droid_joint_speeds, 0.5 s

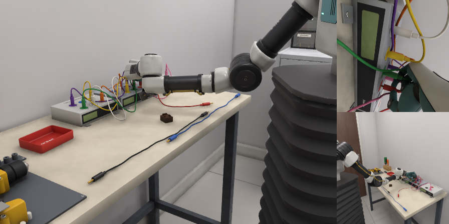R joints 29 16 57 -56 -56 11, 548 -540 74, -22 -87 -44, 96 -26 4, 0, tips 15 36 106, 18 56 109, 6 45 62, -11 43 56, -22 42 50. Torso joints 362. Base. Camera 376 741 390, 5 -94 -33, -100 -5 -1

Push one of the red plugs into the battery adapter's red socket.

[0.00, 0.00, -0.04, -0.02, 0.02, 0.04, 1.00, 0.000, 0.000, 0.000, 0.000, 0.000, 0.000, 0.000, 0.000, 0.000, 0.000, 0.000, 0.000, 0.000, 0.000, 0.000, 0.000, 0.000, 0.000, 0.000]
